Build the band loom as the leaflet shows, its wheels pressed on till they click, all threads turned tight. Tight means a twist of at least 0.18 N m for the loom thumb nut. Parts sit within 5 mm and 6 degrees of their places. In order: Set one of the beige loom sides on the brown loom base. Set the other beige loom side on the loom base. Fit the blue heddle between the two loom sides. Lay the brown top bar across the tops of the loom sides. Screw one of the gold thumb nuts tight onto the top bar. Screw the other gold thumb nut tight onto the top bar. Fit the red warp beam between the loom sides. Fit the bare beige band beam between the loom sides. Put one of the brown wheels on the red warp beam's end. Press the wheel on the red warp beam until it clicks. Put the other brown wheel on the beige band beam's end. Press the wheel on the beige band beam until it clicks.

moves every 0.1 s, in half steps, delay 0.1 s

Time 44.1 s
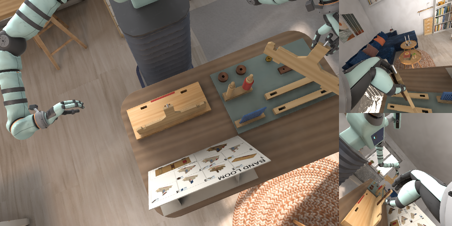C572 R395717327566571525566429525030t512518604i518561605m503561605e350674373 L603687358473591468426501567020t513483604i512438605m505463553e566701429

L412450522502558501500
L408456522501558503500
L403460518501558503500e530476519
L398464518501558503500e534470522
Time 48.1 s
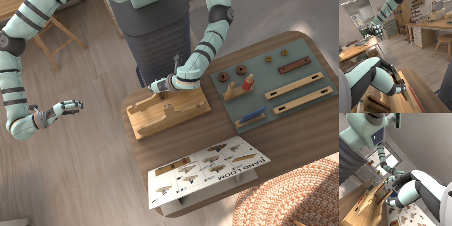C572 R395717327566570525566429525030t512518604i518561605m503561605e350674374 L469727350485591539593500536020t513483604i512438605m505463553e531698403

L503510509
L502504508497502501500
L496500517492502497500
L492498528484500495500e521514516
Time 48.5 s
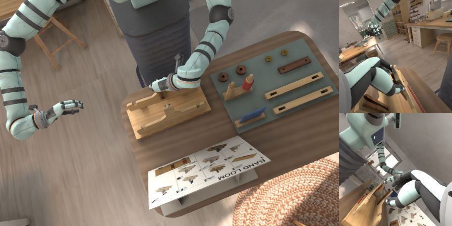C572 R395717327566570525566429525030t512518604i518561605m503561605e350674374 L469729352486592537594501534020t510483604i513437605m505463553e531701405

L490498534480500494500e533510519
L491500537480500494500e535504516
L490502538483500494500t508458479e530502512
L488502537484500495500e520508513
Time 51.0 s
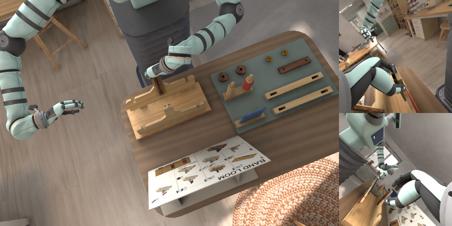C572 R395717327566571525566429525030t512518604i518561605m503561605e350674374 L465731363491597523593501536020t512483604i513438605m505463553e541704411

L514500471517500506500
L513500473516500508500
L511504476515500507500
L510504480511500505500
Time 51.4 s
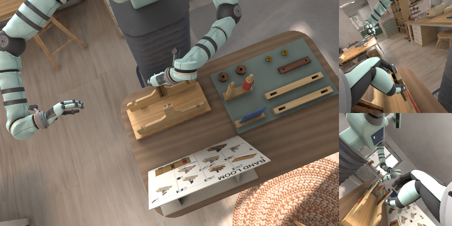C572 R395717327566571525566429525030t512518604i518561605m503561605e350674374 L468731357485592536593501536020t512483604i513438605m505463553e538701407

L508504488508500503500
L503504495504500500500
hold
hold
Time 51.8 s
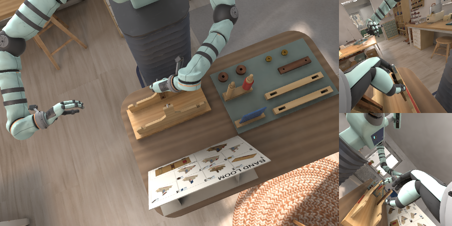C572 R395717327566571525566429525030t512518604i518561605m503561605e350674374 L469733353483589543593501536020t512483604i513438605m505463553e535699404

L502498504t505462483i508545476
Lt505464486i505536486m500501503
Lt502485498i502516498m499501520
Lt501508502i502491502m498487542
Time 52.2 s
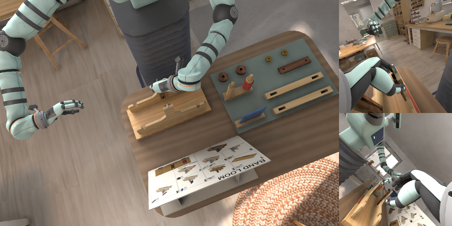C572 R395717327566570525566429525030t512518604i518561605m503561605e350674374 L469733353483589542593501536020t513483604i513437605m505463554e535699404

Lt500525500i502476499m498460548
Lt500525499i504475498m499446534
Li504482497
Lt500509497i503493498
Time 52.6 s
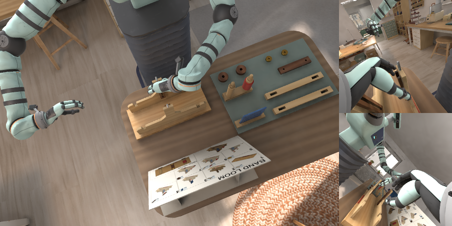C572 R395717327566570525566429525030t512518604i518561605m503561605e350674374 L469733353483589542593501536072t513504605i516415605m503424606e535699404

Lm500492499
hold
Lt500501500
hold
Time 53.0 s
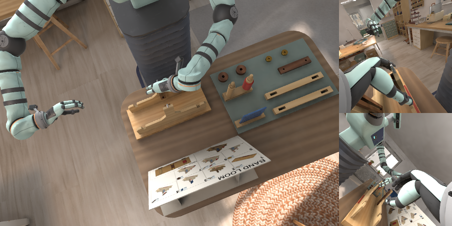C572 R395717327566570525566429525030t512518604i518561605m503561605e350674374 L469733353483589542593501536081t513510603i518411604m504411605e535699404

hold
hold
hold
hold
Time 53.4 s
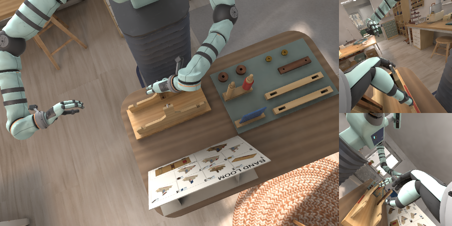C572 R395717327566571525566429525030t512518604i518561605m503561605e350674374 L469733353483589542593501536081t513510603i518411604m504410605e535699404

hold
hold
hold
hold
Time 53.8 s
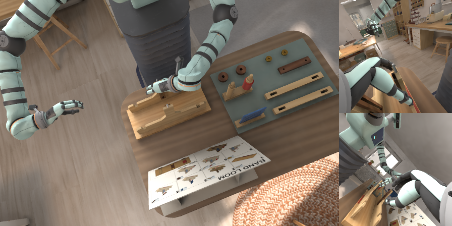C572 R395717327566570525566429525030t512518604i518561605m503561605e350674374 L469733353483589542593501536081t513510603i518411604m504410605e535699404

L504488498t500491501i500509501m500505500
L505474492t500485501i500515501m500511500
L512456481498496499500t499485501i500515501m500512500
L522440474499490497500t499488500i500513500m500512500
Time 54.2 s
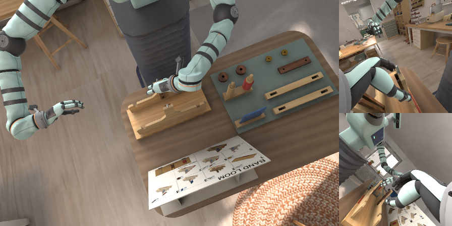C572 R395717327566571525566429525030t512518604i518561605m503561605e350674374 L470730351483589542593500536068t513500605i518422605m504417605e535697403

L540428467497478493500t500488500i500512500m500512500
L557420463495468490500t500487500i500512500m500512500
L579424463494458487500t500495500i500505500m500512500
L595434463495452485500t500496500i500505500m500505500
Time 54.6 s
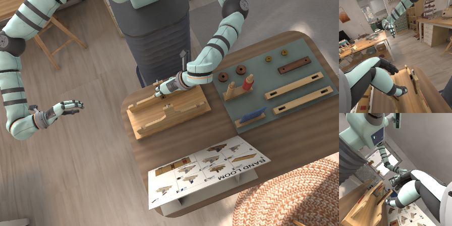C572 R395717327566570525566429525030t512518604i518561605m503561605e350674374 L480714343481591536584496554040t513486605i518436605m504432605e542688400

L607448467494452484500t500497500i500502500m500505500
L615462472494454484500m500504500
L619476477494456484500t500497500i500503500m500502500e552480526
L621486478494456484500t501486497i500510498m500505499
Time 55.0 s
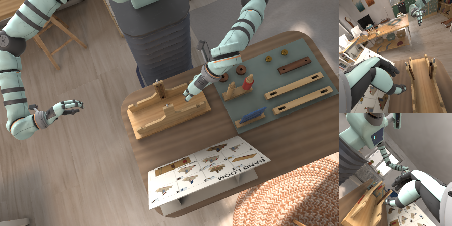C572 R395717327566570525566429525030t512518604i518561605m503561605e350674374 L504704335481595525558490581032t513483605i518439605m504438605e557680405

L622498481493456486500t500499500i500499500m500501500
L622512484494456484500i500497500
L620524487494454484500
L617536488494454484500
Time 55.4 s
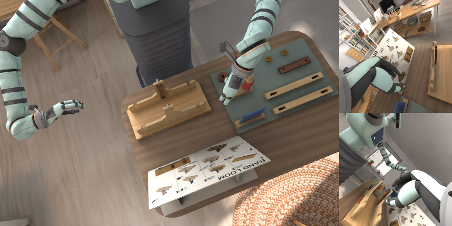C572 R395717327566570525566429525030t512518604i518561605m503561605e350674374 L531705329485598515526490596027t513480604i518440605m504440605e567677412

L609552489492452483500
L598566492492452483500
L581576493491454485500
L563582495493458486500
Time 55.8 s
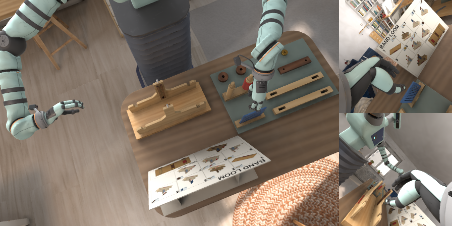C572 R395717327566571525566429525030t512518604i518561605m503561605e350674374 L555718326493600505489494599030t513482605i518439605m504440605e572680419

L542576498495468490500
L522564500495478492500
L509546501497488493500
L502526504
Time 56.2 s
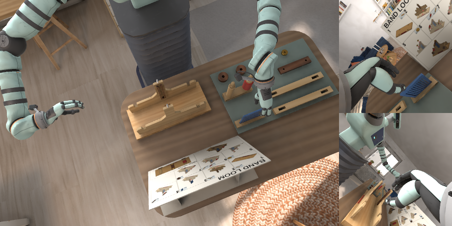C572 R395717327566571525566429525030t512518604i518561605m503561605e350674374 L563734325500600501467499594030t513482605i518439605m504440605e570688421

L501510503
hold
L501498503500498500500
hold
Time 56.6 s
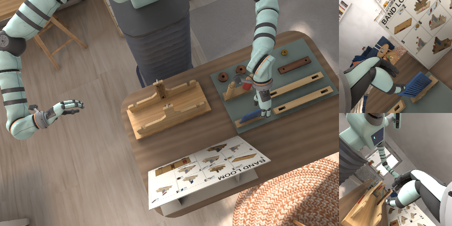C572 R395717327566571525566429525030t512518604i518561605m503561605e350674374 L563736325501600500466500594030t513482605i518439605m504440605e569689421

hold
L500504504t500496500i500502500m500502500
L500514504t500495499m500501500
L501524506t502482496i500510498m500505499
